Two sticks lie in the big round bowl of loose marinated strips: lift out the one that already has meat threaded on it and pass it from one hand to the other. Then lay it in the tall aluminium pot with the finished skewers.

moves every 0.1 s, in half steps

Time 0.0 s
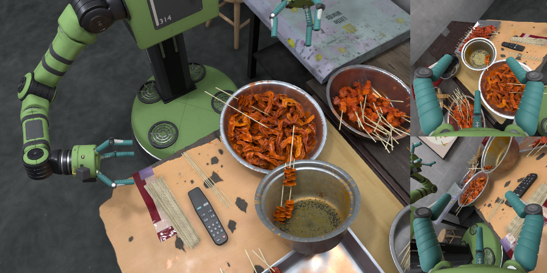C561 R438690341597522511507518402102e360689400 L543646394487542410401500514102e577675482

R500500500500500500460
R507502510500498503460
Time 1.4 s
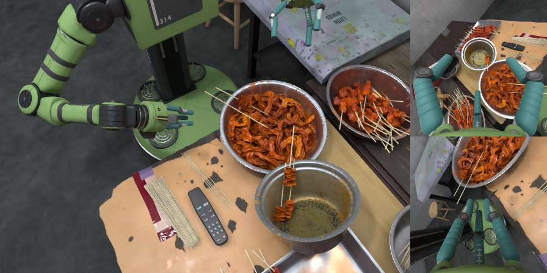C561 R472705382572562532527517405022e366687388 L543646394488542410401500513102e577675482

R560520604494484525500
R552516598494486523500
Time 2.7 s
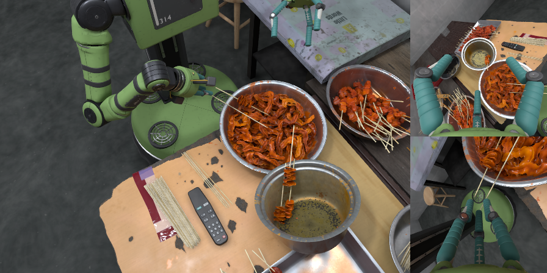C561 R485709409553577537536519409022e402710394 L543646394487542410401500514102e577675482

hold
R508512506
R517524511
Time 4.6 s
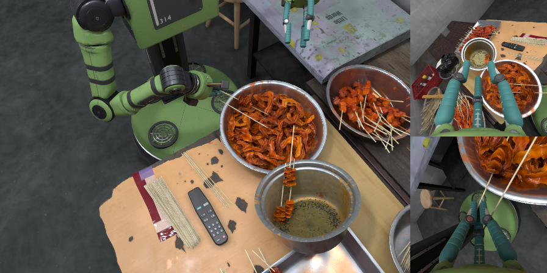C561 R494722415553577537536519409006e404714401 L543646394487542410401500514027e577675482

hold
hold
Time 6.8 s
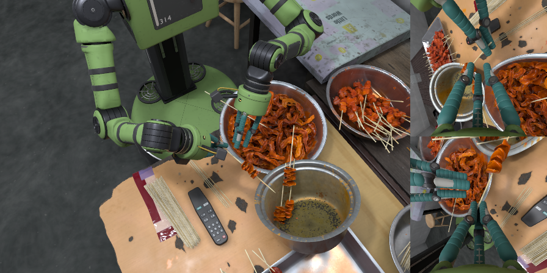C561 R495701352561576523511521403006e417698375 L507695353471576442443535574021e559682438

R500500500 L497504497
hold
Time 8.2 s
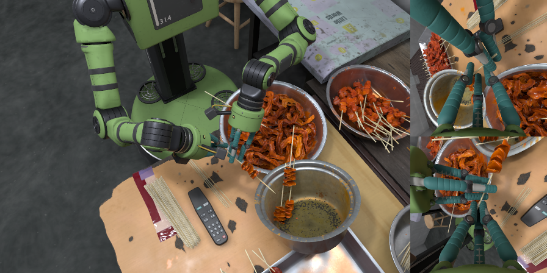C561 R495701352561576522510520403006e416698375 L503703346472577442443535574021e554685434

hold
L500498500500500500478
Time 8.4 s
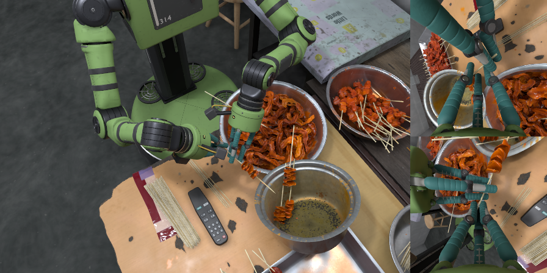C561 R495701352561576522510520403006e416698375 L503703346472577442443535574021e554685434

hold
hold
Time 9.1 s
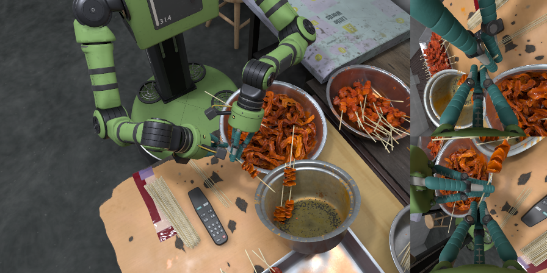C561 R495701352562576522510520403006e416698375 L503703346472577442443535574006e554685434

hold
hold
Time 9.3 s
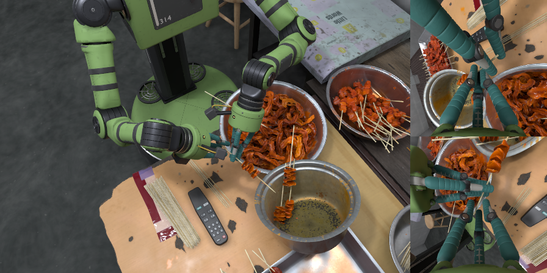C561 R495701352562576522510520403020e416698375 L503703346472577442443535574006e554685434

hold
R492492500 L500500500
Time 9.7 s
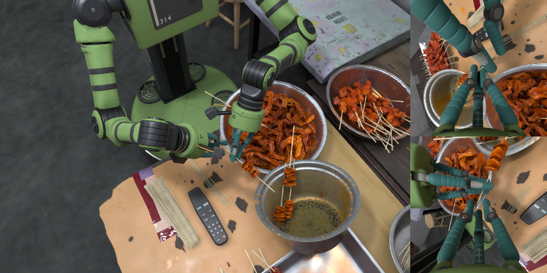C561 R494699352561576522510520403020e416698375 L503703346472577442443535574006e554685434

R421452502500512500500e411476484 L507498484499492501500
R400456507500520500500e384476494 L513496470499482501500
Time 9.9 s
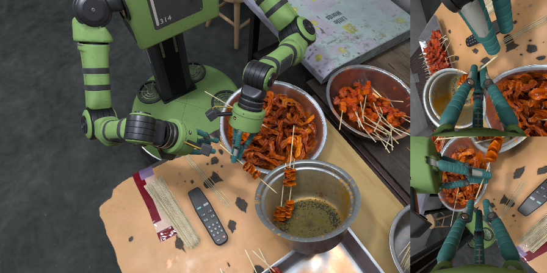C561 R485694352562576519506519402020e409696373 L504703345473576441441535573006e554685434

R392464511501526499500e385486512 L521492456499474501500
R402472512501526499500e423508528 L530492445500466503500
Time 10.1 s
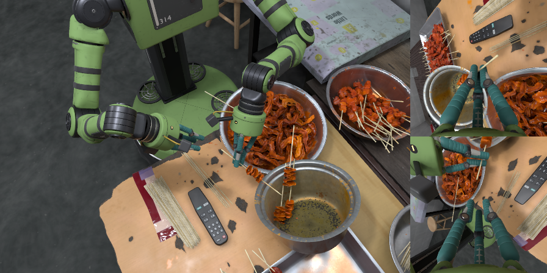C561 R476691353564576513498520402020e399694374 L506703341478576439434535567006e552684433

R421480511500520500500e483532537 L539492434500460503500
R448488507501512501500e524540533 L541492428500456503500
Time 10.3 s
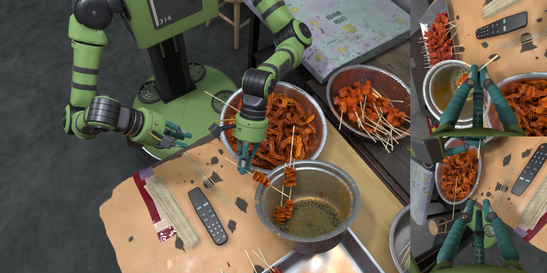C561 R469689354565575509492519402020e394696377 L509702335485576437426534559006e550683429

R475496503501506501500e528526520 L543492427497454503500
Re516510507 L544492428497452503500
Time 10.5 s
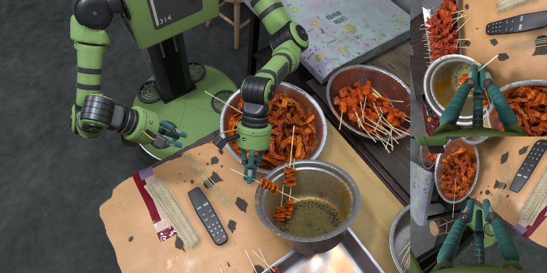C561 R467689354565576509490520402020e397699379 L513701328493576435419533548006e547681426

L543492429497452503500
R500500500 L544494428497454503500e462460453
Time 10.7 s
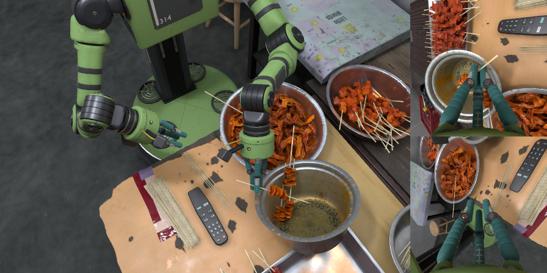C561 R467689354565576509490520402020e398700379 L517701322501576435412532535006e543679422

L546500432497454503500e469448455
L553514437497454503500e473442459
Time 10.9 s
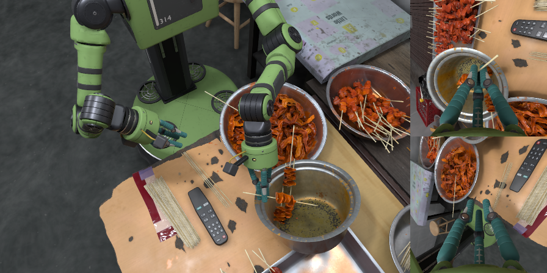C561 R467689354565576509490520402020e398700379 L521701316510575435408531523006e540675418

L561532448497454503500e473448462
L568554461497456503500e476460473
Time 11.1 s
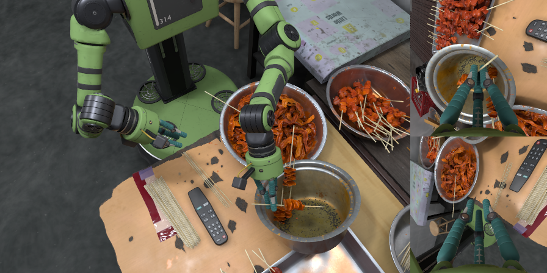C561 R467689354565576509490520402020e398700379 L526704311518575437405530509006e537670414

L572578479499460501500e480478483
L567590490499468501500e479494490
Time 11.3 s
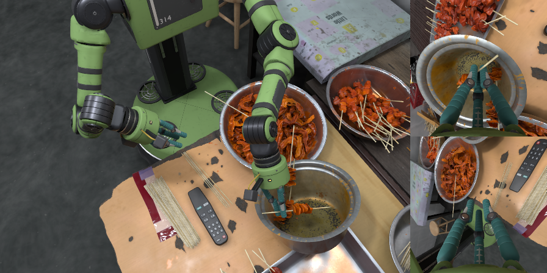C561 R467689354565576509490520402020e398700379 L533711309525575439405530498006e535667412

L555590496499478501500e476504493
L535576496499488501500
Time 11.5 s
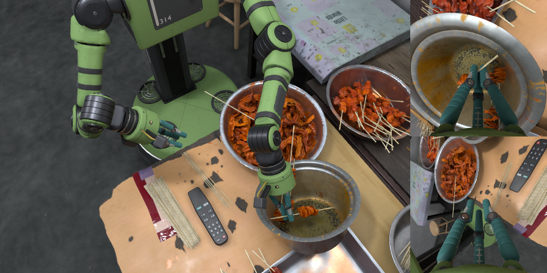C561 R467689354565576509490520402020e398700379 L537719309529575440405529491006e533667412

L518556496
L506536497
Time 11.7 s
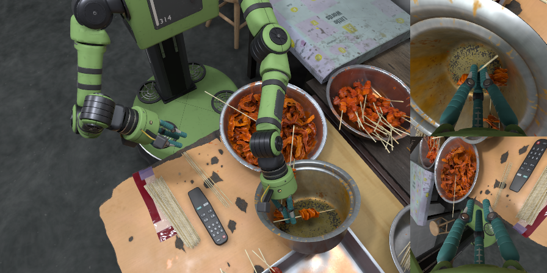C561 R467689354565576509490520402020e398700379 L539724308529575441405529490006e530668411

L503518497
hold
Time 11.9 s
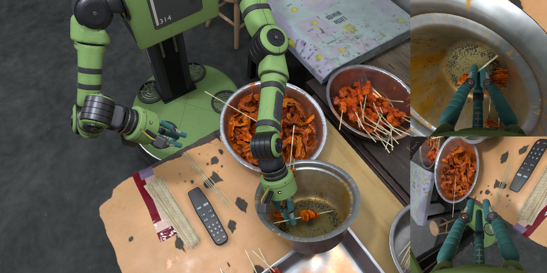C561 R467689354565576509490520402020e398700379 L539725308529575441405529490006e529669411

hold
hold
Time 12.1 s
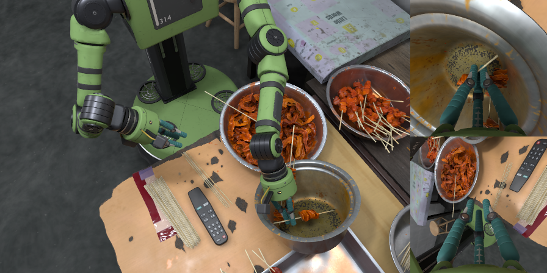C561 R467689354565576509490520402020e398700379 L539725308529575441405529490006e528669410

L500500500500500500522
hold
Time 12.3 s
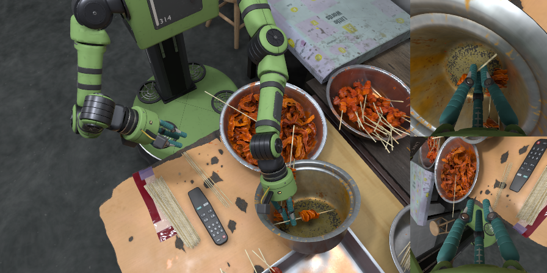C561 R467689354565576509490520402020e398700379 L539725308529575441405529490009e528669410

hold
hold
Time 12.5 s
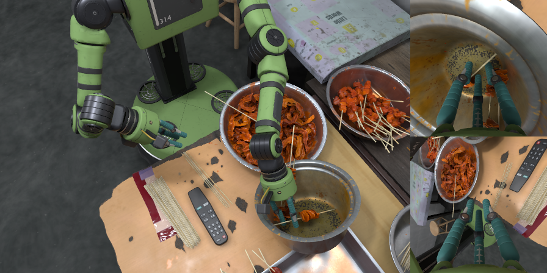C561 R467689354565576509490520402020e398700379 L539725308530575441405530490028e528669410

L500498503
L496488510
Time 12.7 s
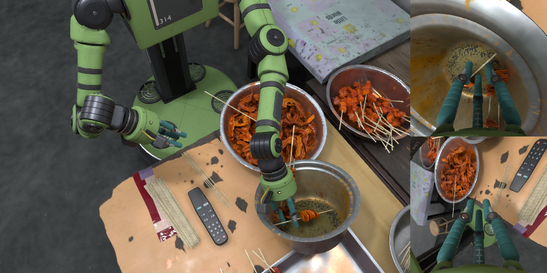C561 R467689354565576509490520402020e398700379 L539725308529575441405529490028e528669411

L490472518
L483450531
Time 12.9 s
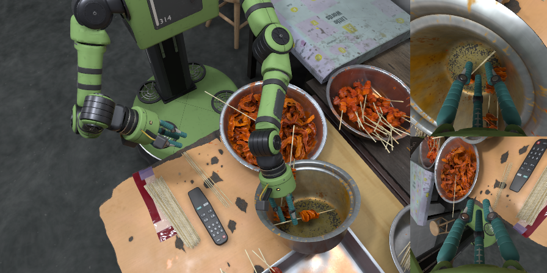C561 R467689354565576509490520402020e398700379 L538722310529575441405529490028e532669412

L479430541
L477414548
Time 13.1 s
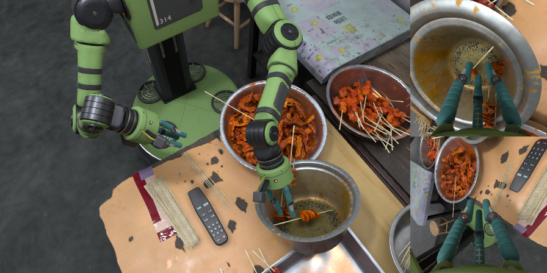C561 R467689354565576509490520402020e398700379 L536718313530575441405530490028e538669414

L477404548
L479406544
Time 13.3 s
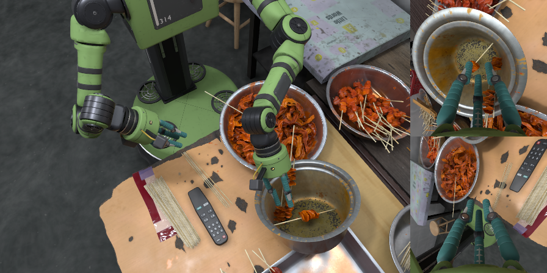C561 R467689354565576509490520402020e398700379 L534707318529575440405530490028e544667416

L481410538
L484428530
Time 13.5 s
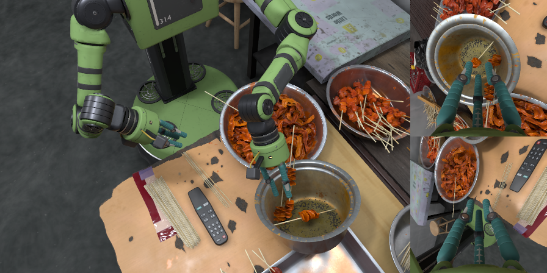C561 R467689354565576509490520402020e398700379 L532701321529575440405529490028e547664417

L490446521
L493470513
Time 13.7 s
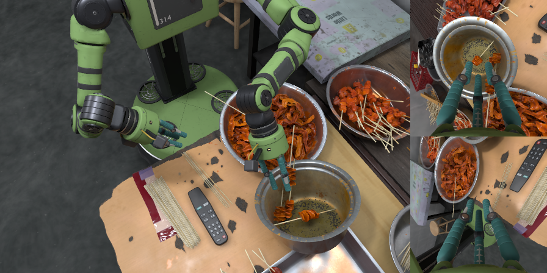C561 R467689354565576509490520402020e398700379 L531695324529575440405529490028e549662418

hold
hold
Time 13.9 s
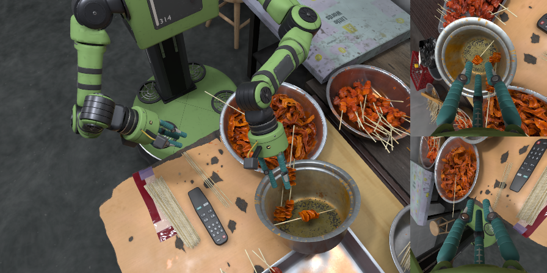C561 R467689354565576509490520402020e398700379 L531694324529575441405529490028e549661418

hold
hold
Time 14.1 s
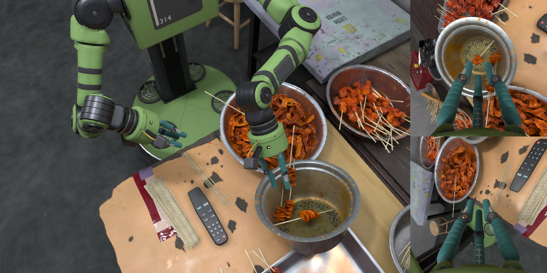C561 R467689354565576509490520402020e398700379 L531694324529575441405529490028e549661418

hold
hold
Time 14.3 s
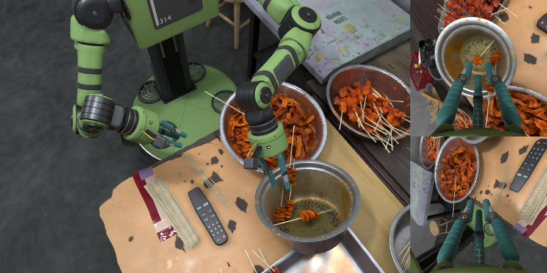C561 R467689354565576509490520402020e398700379 L531694324529575441405529490028e549661418

hold
hold
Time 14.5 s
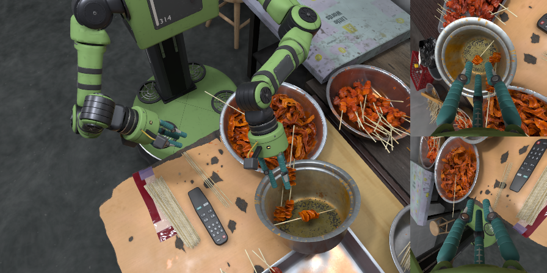C561 R467689354565576509490520402020e398700379 L531694324529575441405529490028e549661418

done
